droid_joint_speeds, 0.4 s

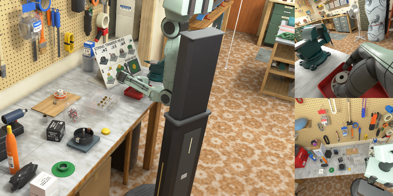R joints -18 -10 105 -60 -101 152, 452 -114 58, 61 -45 -65, -59 -81 1, 30, tips 20 22 149, 20 90 150, 8 52 90, -13 48 80. Torso joints 840. Base. Camera -1136 1157 1128, 66 -56 -50, -60 -80 10

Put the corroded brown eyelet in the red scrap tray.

[-0.22, 0.02, 0.29, 0.01, -0.07, -0.43, 0.78, 0.000, 0.010, 0.000, 0.000, -0.007, 0.000, 0.000, 0.000, -0.003, 0.000, 0.000, -0.003, 0.000, 0.000, 0.000, 0.000]
